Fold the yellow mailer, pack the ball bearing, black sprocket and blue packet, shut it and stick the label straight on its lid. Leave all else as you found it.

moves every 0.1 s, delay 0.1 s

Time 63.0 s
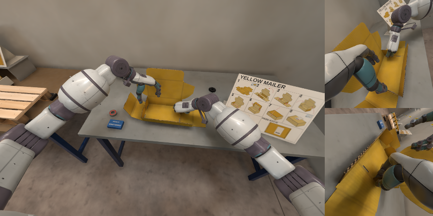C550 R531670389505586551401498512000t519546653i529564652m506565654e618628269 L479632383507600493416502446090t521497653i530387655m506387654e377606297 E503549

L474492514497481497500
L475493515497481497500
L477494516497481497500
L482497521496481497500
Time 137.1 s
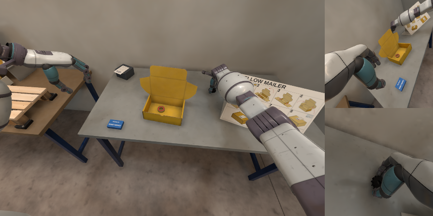C550 R601671449501600502557498582050t521516653i530585654m506587654e596600312 L412586353510599510432514428058t521482653i530403655m505403654e358615258 E503549

Ri500488498
Rt502521497
Rt502522497i499487497m501495499
Ri499488497
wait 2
R502505500
R502501501
R502494501
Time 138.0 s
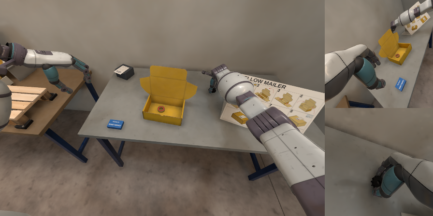C550 R602670449501600502557498582047t521517653i530585654m506583654e596600311 L412586353510599510432514428058t521482653i530403655m505403654e358615258 E503549

R501484501
R500470500
R499459497
R497453490500496500500
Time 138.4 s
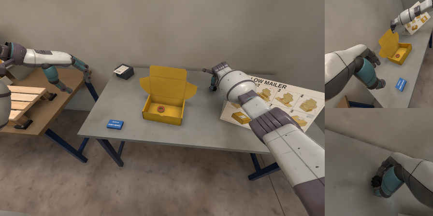C550 R602664448502600503557496582046t521518653i530585655m506584654e599599310 L412586353510599510432514428058t521482653i530403655m505403654e358614257 E503549

R494452482499492500500e533494484
R491457472499488501500e540497477
R487461465498484501500
R485466459498482501500
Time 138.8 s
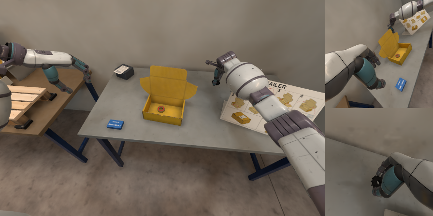C550 R599645442502600504549496587046t521518653i530585655m506584654e611598304 L412586353510599510432514428058t521482653i530403655m505403654e358615258 E503549

R483466458498482501500
R481470456498481502500
R479473456498481502500e532494472
R478477456499480502500
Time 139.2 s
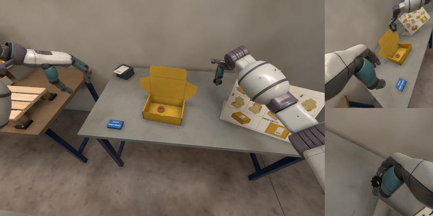C550 R593632426502600503526497597046t521518653i530585655m506584654e626598292 L412586353510599510432514428058t521482653i530403655m505403654e358615258 E503549

R476480456499480501500
R474484456498480501500
R472486457498480502500
R470489459499480502500
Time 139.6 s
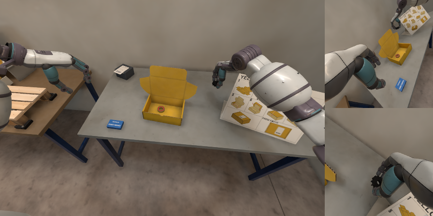C550 R581623406501600503496497600046t521518653i530585655m506584654e639596279 L412586353510599510432514428058t521482653i530403655m505403654e358615258 E503549

R469492460499481502500
R467496462499481501500e511496486
R466498464499480501500
R464500466500480501500
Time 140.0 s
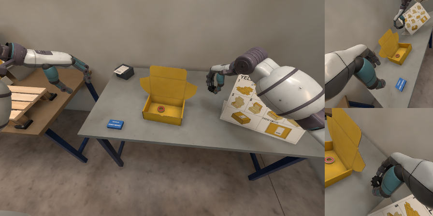C550 R570621392499600503473497596046t521518653i530585655m506584654e642595274 L412586353510599510432514428058t521482653i530403655m505403654e358615258 E503549

R462503468500480501500
R460505472500481501500
R459506475500481501500
R457509479500480501500
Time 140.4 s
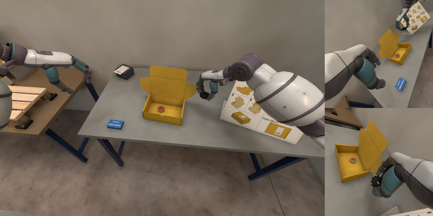C550 R556622379499600504448496585046t521518653i530585655m506584654e643596272 L412586353510599510432514428058t521482653i530403655m505403654e358615258 E503549

R456510482500480500500
R453511486500480500500
R451513490500481500500
R450514495501481500500
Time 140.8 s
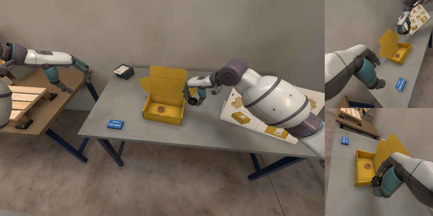C550 R535626371498600504424496565046t521518653i530585655m506584654e635601279 L412586353510599510432514428058t521482653i530403655m505403654e358615258 E503549

R450515499501481500500
R449515504501481500500t500521497i499487496
R448515508501482500500e463508532
R448514512502483500500
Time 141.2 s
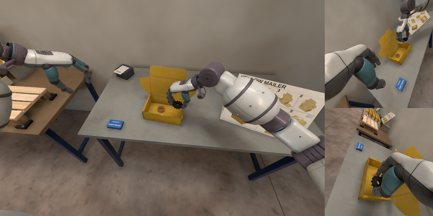C550 R517632371498600504411496545046t521518653i530585655m506584654e625605287 L412586353509599510432514428058t521482653i530403655m505403654e358615258 E503549

R451514515502484499500
R460511514501487499500
R471508511501491500500
R485504505501495500500
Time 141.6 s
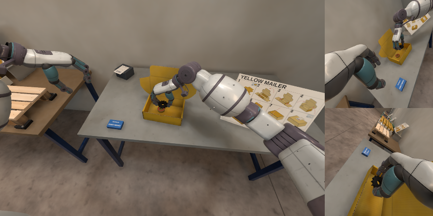C550 R498637376498600505403497524046t520518653i530585654m506584654e609607299 L412586353509599510432514428058t521482653i530403655m505403654e358614258 E503549

hold
R501499500t503521497
hold
R500502501
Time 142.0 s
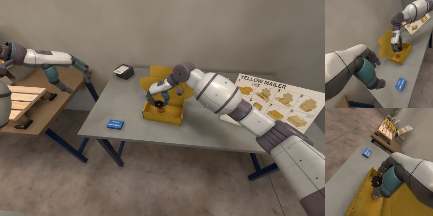C550 R494639377498600506402497519046t520518653i530585654m506584654e605607301 L412586353510599510432514428058t521482653i530403655m505403654e358615258 E503549

R499510502500501500500
R498522504
R498534505500502500500
R498541505
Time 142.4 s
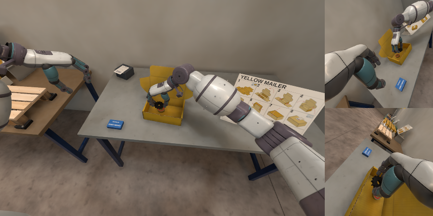C550 R493645379498600506402497520046t521518653i530585654m506584654e603610300 L412586353510599510432514428058t521482653i530403655m505403654e358615258 E503549

R499546503
R499546501
R500537500
R500527500
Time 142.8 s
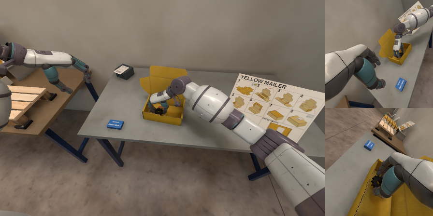C550 R493661380498600506402497521046t521518653i530585654m506584654e601615297 L412586353510599510432514428058t521482653i530403655m505403654e358614258 E503549

R500519500e499504496
R500516499t501516498i500490498m500496499
R500509499t500505500i500497500m500499500
Rt500499500i500501500m500501500
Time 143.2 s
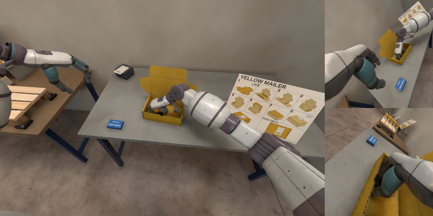C550 R493670380498600506402497521047t521518653i530585654m506584654e600618295 L412586353510599510432514428058t521482653i530403655m505403654e358615258 E503549

hold
Rt501499500i500500499m500500499
Rt501499500i499500500m500501500
Rt501496500i500502500m500503500
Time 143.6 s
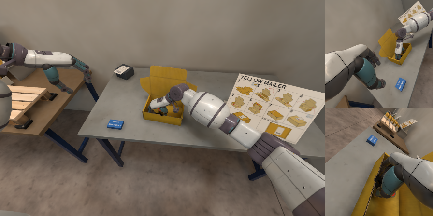C550 R493670380499600506402498521050t520517653i530587654m505586654e600618296 L412586353510599510432514428058t521482653i530403655m505403654e358615258 E503549

Rt501493500i500509500m500509500
Rt501491500i500515500m501515500
Rt501491500i500510500m501511500
Rt501491500m500505500
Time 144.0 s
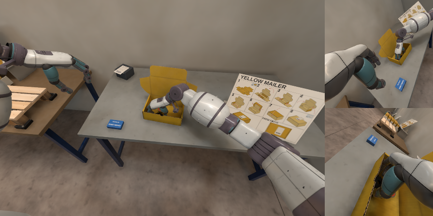C550 R493670380499600506402498521064t521514653i530599655m506598654e600618296 L412586353510599510432514428058t521482653i530403655m505403654e358615258 E503549

Rt502492501i500499500
Rm500501500
hold
Rt501499500
Rt500506500i500497500m500499500
Rt500514499i500492499m500496499
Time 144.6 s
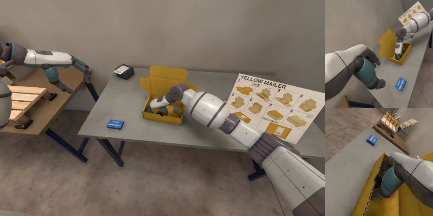C550 R493670380499600506402498521070t521510653i530600655m506600654e600618296 L412586353510599510432514428058t521482653i530403655m505403654e358615258 E503549

R501502500t501520498i500488499m500494499 L500502501t500501500i500498500m500498500
R500491500t500504500i500504500m500502500 L502510503499497500500t500505500i500495500m500494500
R499476499 L503519504499494500500t500507500i500493500m500492500
R499458497t500494501i500508501 L505529505498491501500
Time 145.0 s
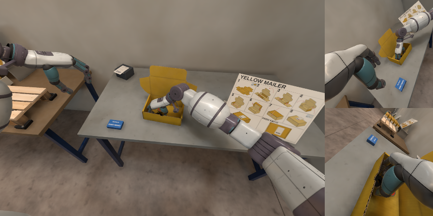C550 R493670380499600506402498521053t522522653i530593654m506596654e600618296 L412588354509599510433514427062t521483653i530400655m505401654e358615257 E503549

R499449494t500497500 L507535505498489502500
R498446490 L508539506498487501500e513518487
R500447487i500499500 L508540507498487501500e514520487
R507453484499502501500 L507540507498487501500e514519488
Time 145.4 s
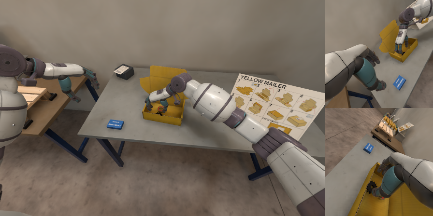C550 R492648377498600507402497522065t521516653i530601655m506600654e605611299 L415603356507599508447510416072t521488653i530395655m505395654e363623251 E503549

R518458482499504501500 L508540507497487502500e514517489
R533467482499506501500 L508539507498487502500e515517490
R544473485499508501500 L509539507498488502500e516516490
R550480486499509501500 L508541506498488502500e516517491
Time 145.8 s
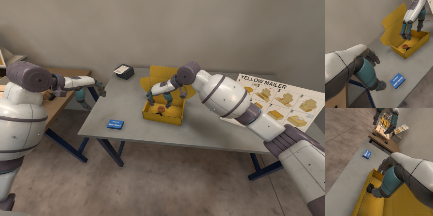C550 R499632371497600507404496527064t521516653i530600655m506600654e613607296 L417617359504600505460506408073t521488653i530395655m505395654e367628248 E503549

R550479487500509502500 L508539507498487502500
R550480487499509502500 L507540507498487502500
R549479487499509501500e540481469 L507538507498488502500
R550479487499509501500 L506532506498490501500
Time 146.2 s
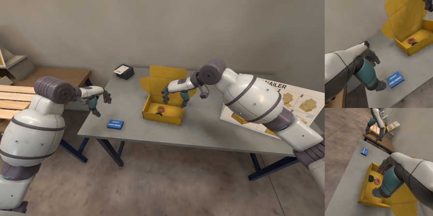C550 R519624365496600508408493539064t521516653i530600655m506600654e630602284 L420633361502600502477502403073t521488653i530395655m505395654e374635244 E503549

R549480487499509501500 L505524504499493501500
R550480487500509501500 L503513502500496501500
R549478487500509501500 L501504501500498501500
R549478487500509501500
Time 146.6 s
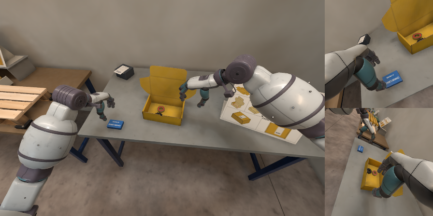C550 R539615360495600508414491550064t521516653i530600655m506600654e645594271 L422643363501600500488500401073t521488653i530395655m505395654e379639243 E503549

R549479487499509502500
R549480487499508502500
R549479487499508501500
R549478487500509501500
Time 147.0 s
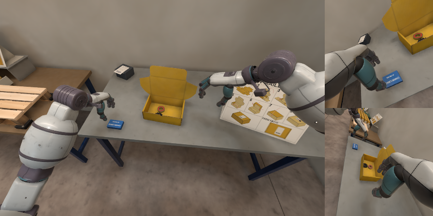C550 R559606355493599509421489561064t521516653i530600655m506600654e658583254 L422643363500600500488500401073t521488653i530395655m505395654e379639243 E503549

R549479487500509501500
R549479487500509501500e521452455
R549479487499509501500
R549478487499509502500
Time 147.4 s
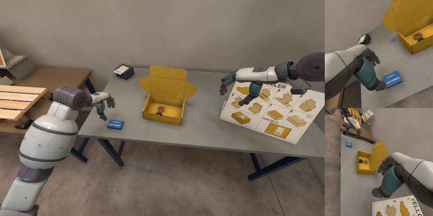C550 R579597349493599510430488570064t521516653i530600655m506600654e668566236 L422643363500600500488500401073t521488653i530395655m505395654e379639243 E503549

R547479488500509502500
R540483490500508501500
R529487493500506501500
R515494496
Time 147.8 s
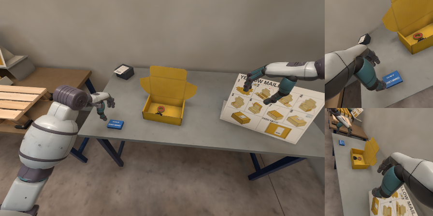C550 R598589344492599511439486578064t521516653i530600655m506600654e672544219 L422643363500600500488500401073t521488653i530395655m505395654e379639244 E503549

hold
hold
hold
L501513498500501500500
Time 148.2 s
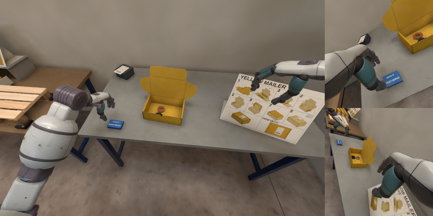C550 R602587343491599511441486579064t521516653i530600655m506600654e672538215 L422643363500600500488500401073t521488653i530395655m505395654e379639243 E503549

R500500500 L503527496500502500500
L504543495500503500500
L505548496500503500500
L504546497
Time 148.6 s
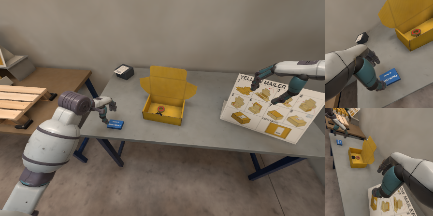C550 R602587343491599511441486579064t521516653i530600655m506600654e672538216 L423653362500600500486500401073t521488653i530395655m505395654e380641239 E503549

L502537499
L500527499e508507489
L500518499
L500509500
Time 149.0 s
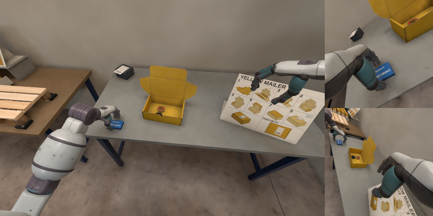C550 R602587343492599511441486579064t521516653i530600655m506600654e672538216 L424668361500600499484499401073t521488653i530395655m505395654e383644233 E503549

L500503500
hold
hold
Lt500496500i500502500m500502500
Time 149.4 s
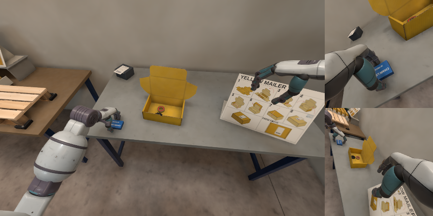C550 R602587343491599511441486579064t521516653i530600655m506600654e672538215 L424671361500600500484500401073t521488653i530395655m505395654e384644231 E503549

Lt500493500i500505500m500505500
Li500505500
Lt500496500i500505500m500505500
Lt500497500i500505500m500505500
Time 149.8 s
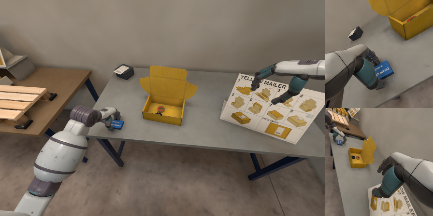C550 R602587343491599511441486579064t521516653i530600655m506600654e672538215 L424671361500600500484500401062t521482653i530400655m505399654e384644231 E503549

Lt500497500i500505500m500505500
Lt500497500i500505500m500505500
Lt500496500i500505500m500505500
Lt500496500i500501500m500505500
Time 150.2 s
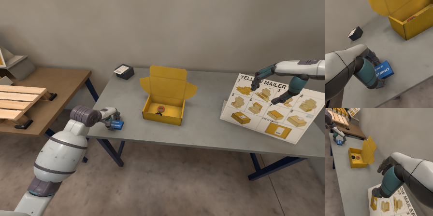C550 R602587343491599511441486579064t521516653i530600655m506600654e672538215 L424671361500600500484500401053t521480653i530406655m505406654e384644231 E503549

Lt500499500m501500500
Lt501491499i500506499m500502499
Lt501482497i500512498m500505498
Lt501476495i500515497m500508498
hold
Lt502476495i499516497m500509498
hold
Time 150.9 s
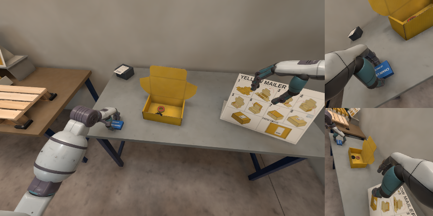C550 R602587343491599511441486579064t521516653i530600655m506600654e672538215 L424671361500600500484500401049t521477653i530407654m506407654e384644231 E503549

hold
L500497500
L500493500
L500487500
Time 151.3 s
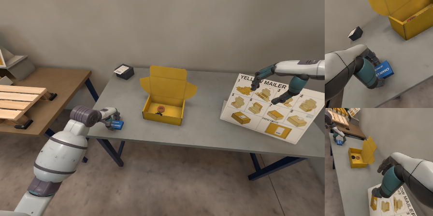C550 R602587343491599511441486579064t521516653i530600655m506600654e672538215 L424670361500600500484500401049t521477653i529407654m505407654e384644232 E503549

L500481500
L500469500
L502460500500502500500
L511458501500507500500
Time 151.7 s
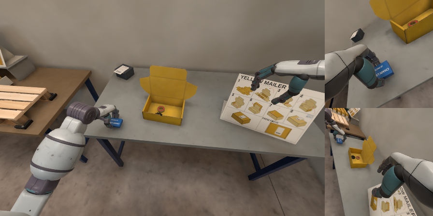C550 R602587343491599511441486579064t521516653i530600655m506600654e672538215 L424663361500600500484500401049t521477653i529408654m505407654e382643234 E503549

L521465501500513500500
L531474502500517500500
L536483502501519500500
L538487503501520500500
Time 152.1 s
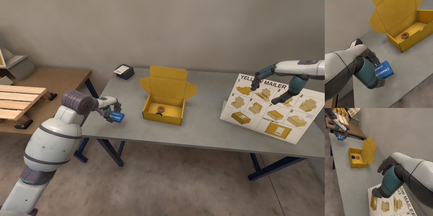C550 R602587343492599511441486579064t521516653i530600655m506600654e672538216 L431648362500600501469500405049t521477653i529408654m505407654e379639243 E503549

L539487502500521499500
L540486503500521499500e508496529
L541487504501521499500e511497530
L542487504501520500500e513497532
